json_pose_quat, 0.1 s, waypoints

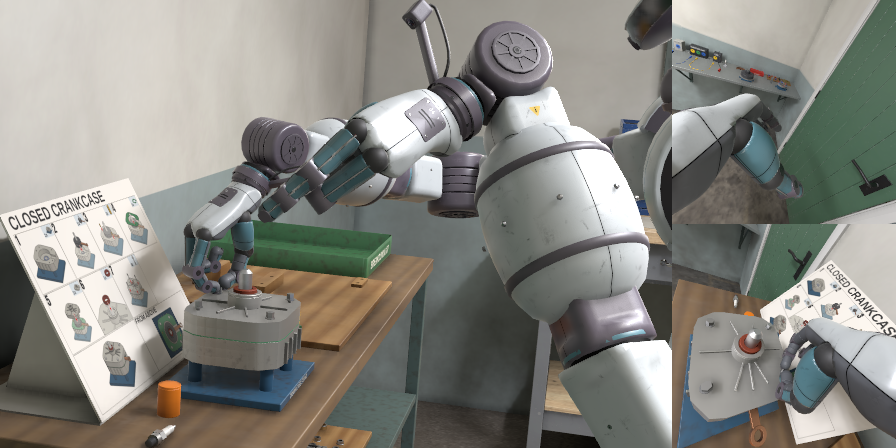R 791 28 983, -1 0 -100, 59 80 0, 0, tips 25 46 132, 30 70 136, 9 54 87. L 532 590 1231, 79 4 -61, 9 -100 4, 68, tips 21 2 153, 21 -118 155, 9 -54 93. Base. Camera 272 1553 1380, 21 -96 -17, -97 -23 7
{"right": {"position": [0.791, 0.028, 0.983], "rotation": [0.003, -0.313, -0.950, 0.000], "gripper": 0.000, "thumb": [0.025, 0.046, 0.132], "index": [0.030, 0.070, 0.136], "middle": [0.009, 0.054, 0.087]}, "left": {"position": [0.532, 0.590, 1.231], "rotation": [0.002, -0.895, -0.047, -0.443], "gripper": 0.068, "thumb": [0.021, 0.002, 0.153], "index": [0.021, -0.118, 0.155], "middle": [0.009, -0.054, 0.093]}, "base": [0.000, 0.000, 0.000]}

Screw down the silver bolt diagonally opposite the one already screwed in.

{"right": {"position": [0.789, 0.025, 0.983], "rotation": [0.001, -0.488, -0.873, -0.002], "thumb": [0.026, 0.058, 0.126], "index": [0.030, 0.055, 0.127], "middle": [0.009, 0.053, 0.083]}, "left": {"position": [0.532, 0.589, 1.231], "rotation": [0.001, -0.895, -0.047, -0.443], "gripper": 0.067, "index": [0.021, -0.117, 0.155]}}
